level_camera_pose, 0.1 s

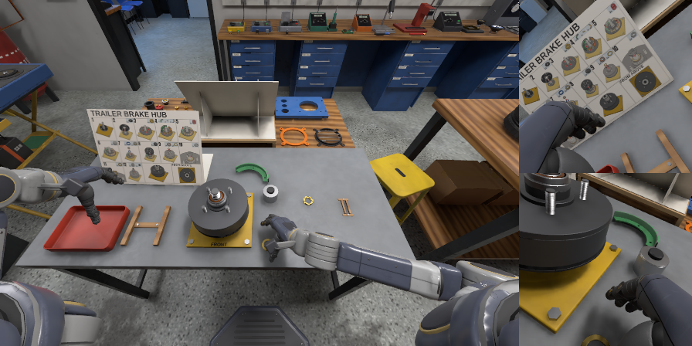R 28 630 246, -37 93 -6, -17 0 99, 96, tips 15 -12 123, 21 106 124, 4 106 125, -13 106 122, -28 103 103. L -394 437 279, 0 100 0, 0 0 -100, 96, tips 15 12 123, 21 -106 124, 4 -106 125, -13 -107 122, -28 -104 102. Base. Head 0 50. Camera 676, 0 77 64, 100 0 0
R507658311463593494483500599096t500500500i500500500m500500500r500500500l500500500 L401609320500600500500500400096t500500500i500500500m500500500r500500500l500500500 B500500500 E500500

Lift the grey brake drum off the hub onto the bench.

R507655312462592494485501599091t500512501i500494501m500493500r500494500l501494503 L402610320501600498503498400095t500494501i500506501m500507500r500507500l500505503
